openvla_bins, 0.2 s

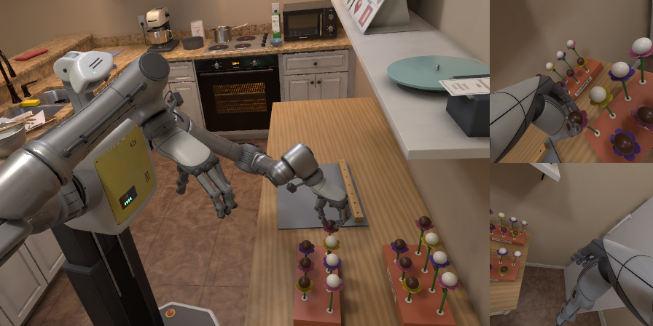R -78 64 722, 11 84 53, 80 24 -55, 104, tips 9 -10 133, 25 112 135, 7 113 135, -11 113 131. L 265 182 1128, 8 82 57, -91 -17 37, 22, tips 15 -30 135, 26 -68 135, 6 -68 135, -11 -46 62. Base. Camera 1776, -11 -84 -53

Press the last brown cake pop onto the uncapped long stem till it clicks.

128 128 128 128 128 128 255 128 128 128 128 128 128 128 128 128 128 128 128 128 128 128 128 128 128 47 127 134 130 128 125 129 128 125 129 128 128 128 128 128 128
